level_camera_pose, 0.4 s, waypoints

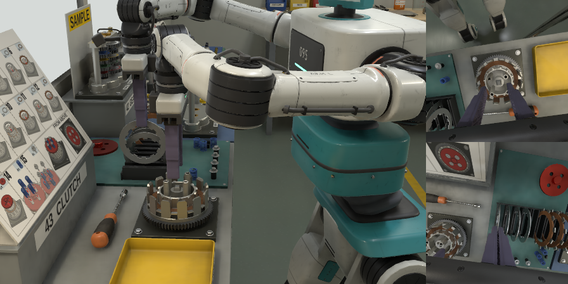R -168 393 1120, 0 100 3, 5 -3 100, 1. L -79 432 946, 0 100 3, -5 3 -100, 47. Base. Camera 549, 0 37 93, 100 0 0
R458598530500600503505497600001 L480608487500600503495503400047 B500500500

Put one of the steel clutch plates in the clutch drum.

R458576529500600498505502600000 L474597494501596528495528404047
